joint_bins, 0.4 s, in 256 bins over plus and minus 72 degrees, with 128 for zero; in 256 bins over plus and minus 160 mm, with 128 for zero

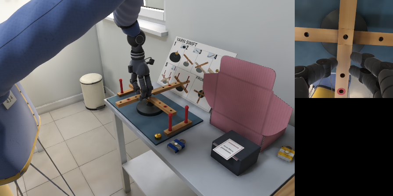R joints 123 7 -114 110 -63 24 -99, 633 115 110, 1 -3 -100, 35 -94 3, 22, tips 0 -23 176, 15 21 178, -15 21 178. Torso joints 518. Base. Camera 462 -778 617, 19 84 -50, 97 -25 -4

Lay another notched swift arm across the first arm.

127 128 128 128 128 127 126 11 128 128 128 128 128 128 128 128 128 128 128 128 128
